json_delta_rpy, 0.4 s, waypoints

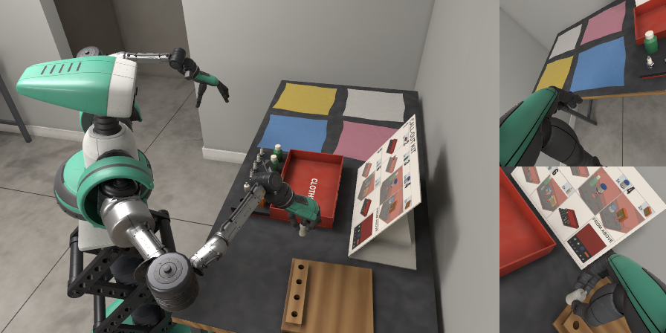R 514 -321 125, 0 0 -100, 98 -19 0, 12, tips 15 32 124, 24 59 126, 6 58 125, -10 43 56, -22 42 51. L 420 357 190, -1 0 -100, -100 1 1, 96, tips 15 12 123, 21 -106 124, 4 -106 125, -13 -107 122, -28 -104 102. Base. Camera 174 -1024 975, 21 75 -63, 95 -31 -5

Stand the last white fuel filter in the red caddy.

{"right": {"position": {"x": -48.1, "y": 78.8, "z": 1.2}, "rotation": {"roll": 0.3, "pitch": 0.5, "yaw": 6.4}, "grip": 0.00, "thumb": {"thumb_x": 1.0, "thumb_y": 12.5, "thumb_z": -3.7}, "index": {"index_x": -1.3, "index_y": -6.9, "index_z": -2.1}, "middle": {"middle_x": -0.3, "middle_y": -5.1, "middle_z": -2.1}, "ring": {"ring_x": -0.1, "ring_y": 0.2, "ring_z": -0.3}, "little": {"little_x": 0.3, "little_y": 0.0, "little_z": 0.0}}, "left": {"position": {"x": 0.2, "y": 0.1, "z": -0.1}}, "base": {"forward": 0.0, "left": -0.2, "turn_left": 0.0}}
